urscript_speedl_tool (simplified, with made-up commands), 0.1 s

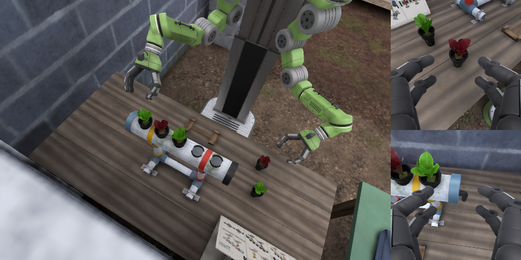R -155 687 538, -29 62 -73, -93 0 36, 65, tips 19 -40 147, 18 41 147, -18 41 147, -18 -41 147. L 476 893 400, -74 60 -30, -38 0 93, 65, tips 18 41 146, 18 -41 146, -18 -40 146, -18 41 146. Base. Camera 1825, 7 87 49, 100 -8 0

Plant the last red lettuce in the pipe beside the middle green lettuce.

right: speedl(in_tool([0.000, 0.000, 0.000, 0.00, 0.00, 0.00]), a=5)
right: rq_move(122)
right: set_thumb([0.000, 0.000, 0.000])
right: set_index([0.000, 0.000, 0.000])
right: set_middle([0.000, 0.000, 0.000])
right: set_ring([0.000, 0.000, 0.000])
left: speedl(in_tool([0.003, 0.006, 0.053, -0.02, -0.10, -0.02]), a=5)
left: rq_move(122)
left: set_thumb([0.000, 0.000, 0.000])
left: set_index([0.000, 0.000, 0.000])
left: set_middle([0.000, 0.000, 0.000])
left: set_ring([0.000, 0.000, 0.000])
set_base([0.000, 0.000, 0.00])
